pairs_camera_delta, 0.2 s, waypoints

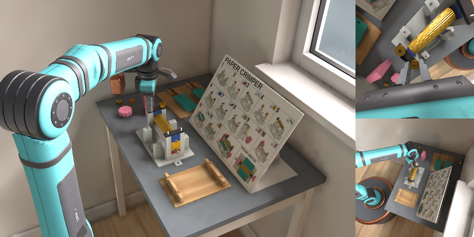R -98 -45 1338, 1 80 60, -6 60 -80, 23. Camera 903, 0 -80 -60

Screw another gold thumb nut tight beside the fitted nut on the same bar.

position x=+0 y=+0 z=+0 rotation rx=+0.0 ry=+26.1 rz=+19.4 grip=-23
